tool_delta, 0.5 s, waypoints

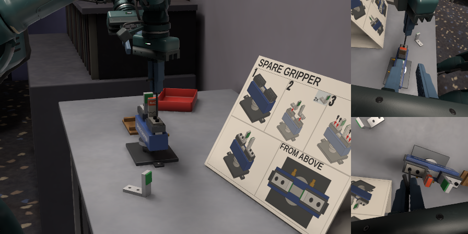R -45 339 1254, 1 100 0, -73 0 68, 5. L -106 276 1406, 23 58 -78, -96 1 -27, 26. Base. Camera 541, 0 31 95, 100 0 0

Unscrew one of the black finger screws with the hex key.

R497501500500500634495 L500500500 B500500500
